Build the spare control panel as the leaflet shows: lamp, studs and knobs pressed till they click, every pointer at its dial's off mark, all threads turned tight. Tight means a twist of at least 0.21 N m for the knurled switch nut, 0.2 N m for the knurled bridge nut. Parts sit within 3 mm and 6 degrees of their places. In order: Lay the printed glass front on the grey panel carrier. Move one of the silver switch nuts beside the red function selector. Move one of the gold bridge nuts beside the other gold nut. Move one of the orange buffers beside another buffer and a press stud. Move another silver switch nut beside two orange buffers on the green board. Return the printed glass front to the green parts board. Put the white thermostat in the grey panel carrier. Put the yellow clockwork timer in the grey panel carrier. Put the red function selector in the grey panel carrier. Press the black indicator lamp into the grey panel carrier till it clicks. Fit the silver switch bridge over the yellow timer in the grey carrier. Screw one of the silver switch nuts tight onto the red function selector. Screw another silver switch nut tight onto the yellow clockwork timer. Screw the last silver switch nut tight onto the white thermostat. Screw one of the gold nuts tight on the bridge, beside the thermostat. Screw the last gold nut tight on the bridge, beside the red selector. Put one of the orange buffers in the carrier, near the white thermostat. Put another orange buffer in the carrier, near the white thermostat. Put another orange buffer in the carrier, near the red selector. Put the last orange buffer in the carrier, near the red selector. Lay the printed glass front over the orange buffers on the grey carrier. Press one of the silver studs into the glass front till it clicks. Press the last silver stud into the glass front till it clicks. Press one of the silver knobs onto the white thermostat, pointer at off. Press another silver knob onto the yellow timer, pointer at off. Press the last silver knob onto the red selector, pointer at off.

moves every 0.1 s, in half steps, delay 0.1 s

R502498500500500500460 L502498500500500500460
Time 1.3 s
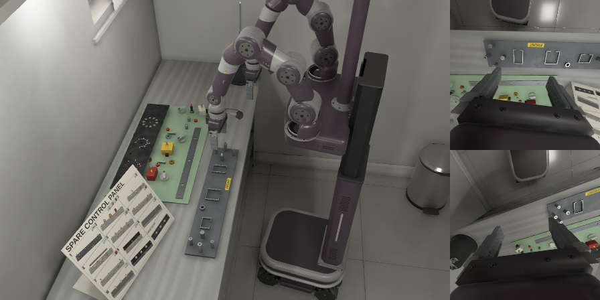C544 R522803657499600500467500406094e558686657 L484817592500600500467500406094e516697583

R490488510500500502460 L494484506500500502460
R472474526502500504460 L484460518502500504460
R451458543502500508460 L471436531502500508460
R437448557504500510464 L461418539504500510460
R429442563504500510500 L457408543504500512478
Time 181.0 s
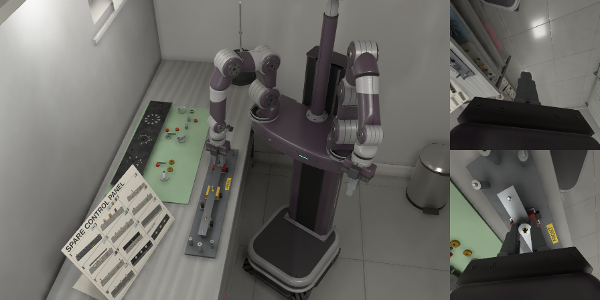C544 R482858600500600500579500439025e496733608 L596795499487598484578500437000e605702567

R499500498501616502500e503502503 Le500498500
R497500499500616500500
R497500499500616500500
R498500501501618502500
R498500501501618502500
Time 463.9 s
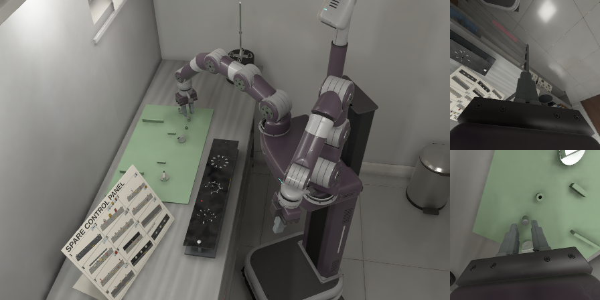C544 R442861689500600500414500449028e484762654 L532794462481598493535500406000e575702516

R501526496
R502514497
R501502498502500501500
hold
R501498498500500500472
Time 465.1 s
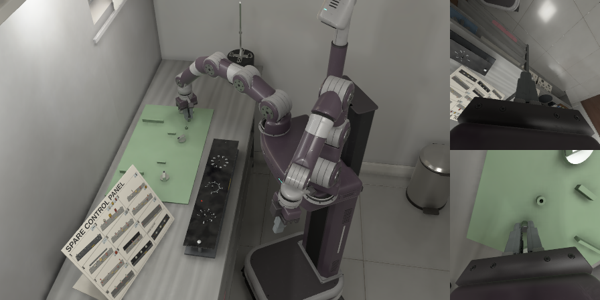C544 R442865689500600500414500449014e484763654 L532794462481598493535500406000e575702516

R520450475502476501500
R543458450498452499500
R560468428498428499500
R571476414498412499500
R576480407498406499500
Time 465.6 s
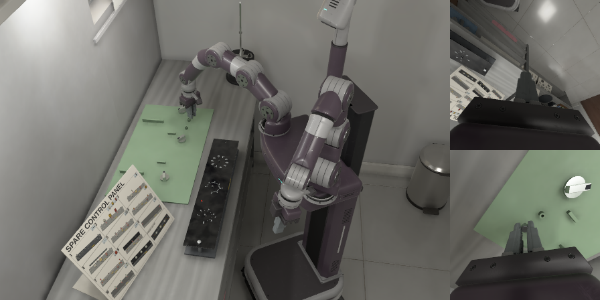C544 R451855678499600501440500420014e489744647 L532794462481598493535500406000e575702516

R576482407500404497500
R576482407500404497500
R578482406497404498500e524446460 Le500502500
R578482406497404498500e524450460
R576482407498406499500
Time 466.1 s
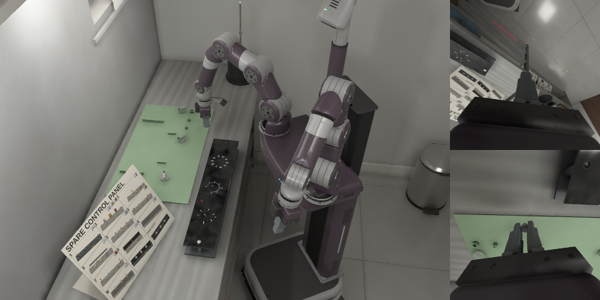C544 R470851654499600501522501402014e496729636 L532794462481598493535500406000e575702516

R576482407498406499500
R574484411500408497500
R561490426500424497500
R544498448498446499500
R524502473498472499500
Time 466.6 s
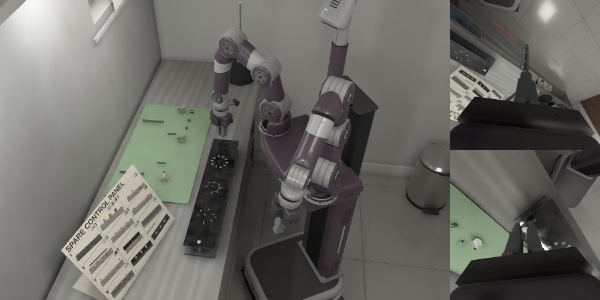C544 R488847633499600501583501444014e502722625 L533794461481598493535500406000e575702516

R509500492498490499500
R501500498
hold
hold
hold
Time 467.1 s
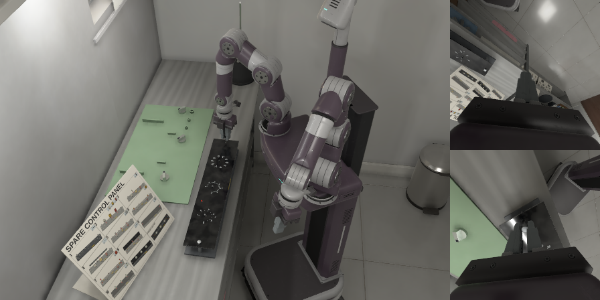C544 R489848631500600500587500451014e502722625 L532794462481598493535500406000e575702516

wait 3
R500498500
R499498504
R498500509
R498504509
R499506504
R500508500
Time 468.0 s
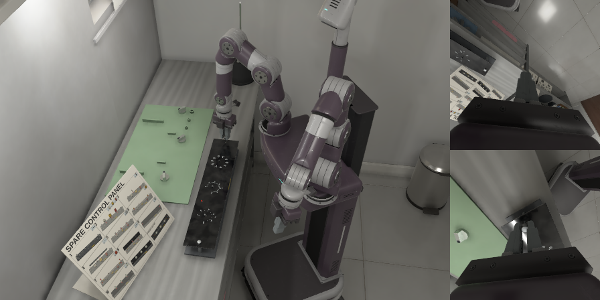C544 R489848633500600500587500451014e501723626 L532794462481598493535500406000e575702516

R501510498
R501510498
R500508500
R500508500
R500510500
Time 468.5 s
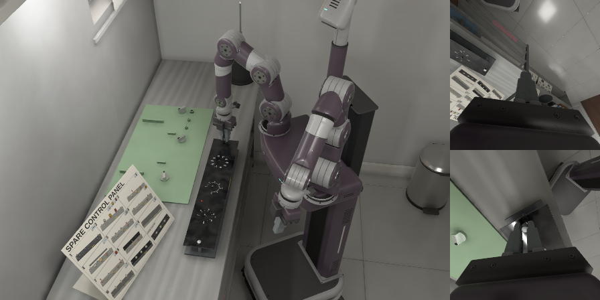C544 R489851633500600500587500451014e499725627 L532794462481598493535500406000e575702516

R500508500e503510500 Le501500498
R501504498e505506494
R502502497e507504495
R504502498e507504498 Le502502501
R504502501e503504500
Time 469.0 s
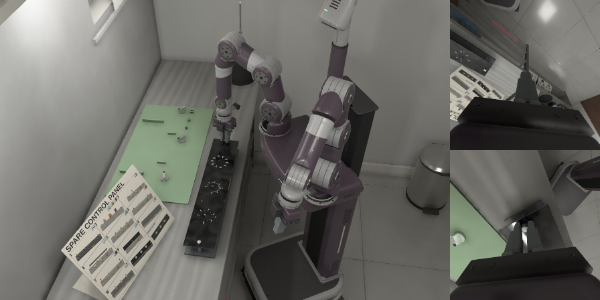C544 R489852633499600501587501451014e500726627 L532794462481598493535500406000e575703516

R502502501e498502503
Re498502503
hold
hold
hold
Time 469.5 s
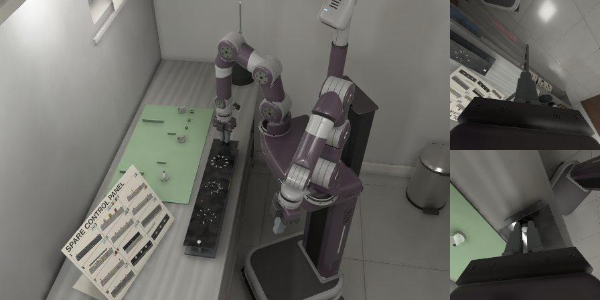C544 R489852633500600500587501451014e500727627 L532794461481598493535500406000e575702516

hold
R503502502
R503500502
R502498504
hold
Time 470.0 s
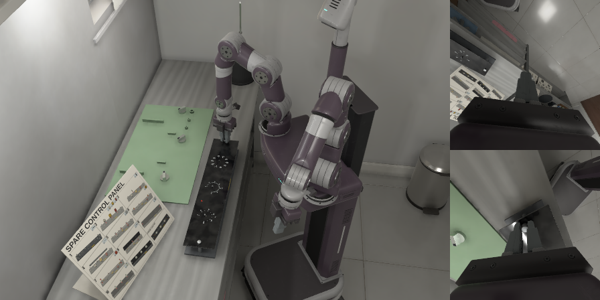C544 R489852633500600500587500451014e500726627 L532795461481598493535500406000e575702516

R500500503
hold
R499502502
R500504500e502504497
R503504500e502504497
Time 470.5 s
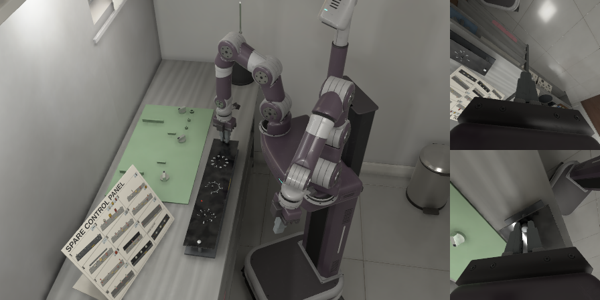C544 R489852633500600500587500451014e500727627 L532794461481598493535500406000e575702516

R500500500e499500502
hold
R500500500
hold
hold
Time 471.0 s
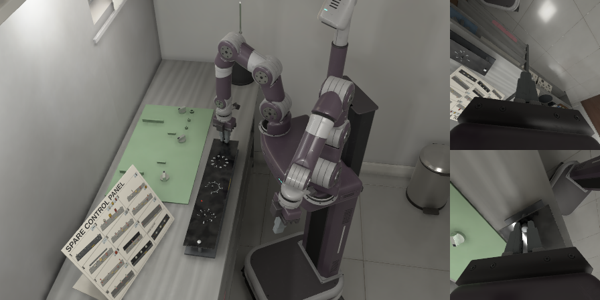C544 R489852633500600500587500451014e500727627 L532794462481598493535500406000e575702516

hold
R501502498
R501504498
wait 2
R500502500
R500504500
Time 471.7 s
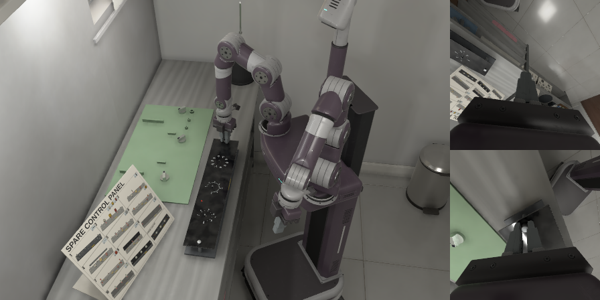C544 R489853633500600500587500451014e499727627 L532794462481598493535500406000e575702516

R500504500
R500504500
R502504501
R502504501
hold
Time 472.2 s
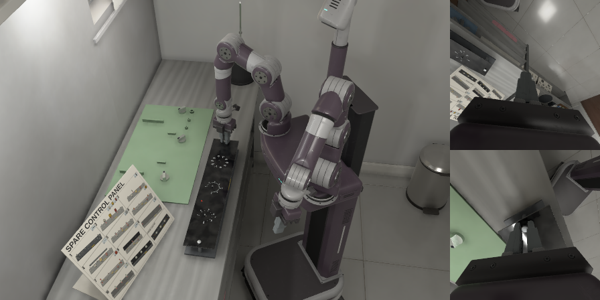C544 R489854633500600500587501451014e499728627 L532794461481598493535500406000e575702516

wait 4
R503504500
hold
R501504498
R500504497
R500504500
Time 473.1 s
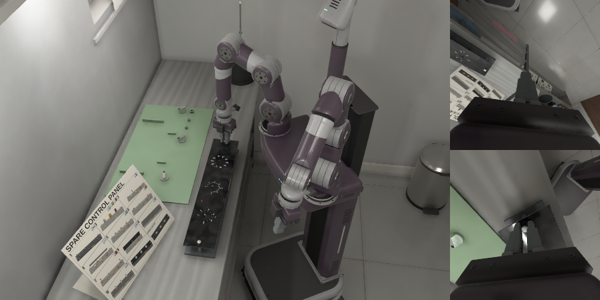C544 R489854632500600500587500451014e499728627 L532794462481598493535500406000e575702516

R499504502
hold
R500504503
R501504506
hold
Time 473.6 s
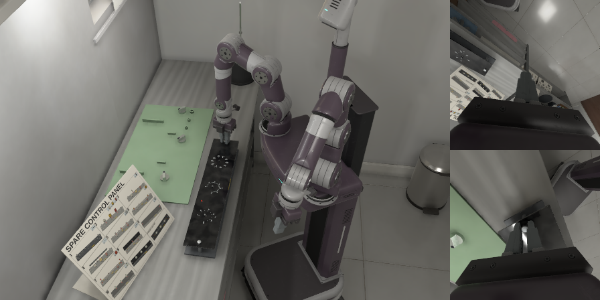C544 R489854633500600500587500451014e499728627 L533794461481598493535500406000e575702516

R503504502
hold
R505504504
R506504502
R506504499
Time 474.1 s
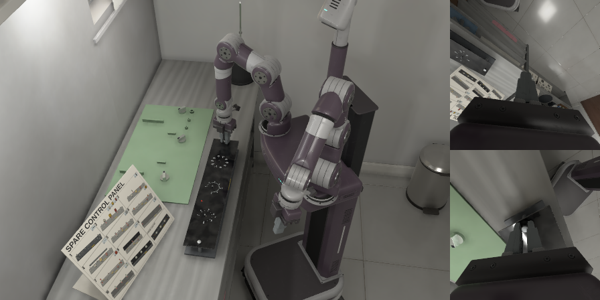C544 R489854633499600501587501451014e499728628 L532795461481598493535500406000e575702516

R507502498
hold
R507504498
R504504495
hold
